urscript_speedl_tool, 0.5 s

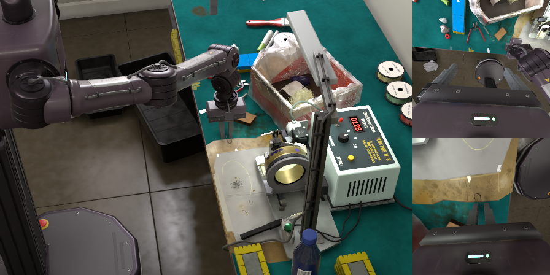R 31 1442 1508, 0 100 0, -99 0 -17, 13. L -12 1080 1686, 0 100 0, 16 0 -99, 110. Camera 1454, -1 70 72, 100 2 0

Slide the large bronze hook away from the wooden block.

speedl(in_tool([0.001, 0.001, 0.001, 0.00, 0.00, 0.00]), a=5) # right
rq_move(231) # right
speedl(in_tool([0.001, -0.001, 0.001, 0.00, 0.00, 0.00]), a=5) # left
rq_move(0) # left
